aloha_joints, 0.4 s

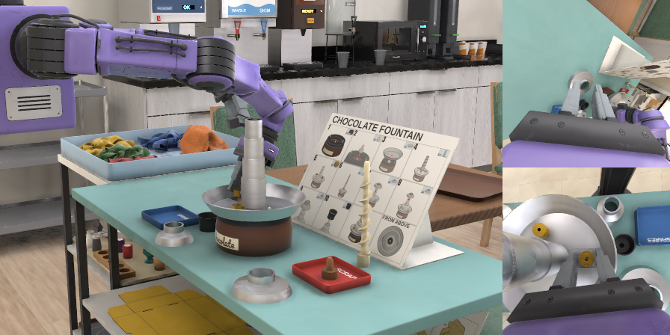R joints 86 26 68 65 -31 -114 65, 499 -195 118, -49 -7 -87, -14 99 1, 36. L joints 90 22 79 46 -31 -77 -133, 684 110 229, 9 -53 -84, 15 -83 54, 26. Torso joints 823. Base. Camera -310 -1543 537, 51 83 -23, 85 -53 0
[1.562, 0.381, 1.374, 0.802, -0.540, -1.345, -2.323, 0.27, 1.496, 0.454, 1.188, 1.132, -0.538, -1.988, 1.132, 0.38, 0.823, 0.000, 0.000, 0.000]

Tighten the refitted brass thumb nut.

[1.567, 0.382, 1.374, 0.806, -0.539, -1.347, -2.318, 0.27, 1.491, 0.419, 1.230, 1.373, -0.913, -2.117, 0.598, 0.38, 0.821, 0.000, 0.000, 0.000]
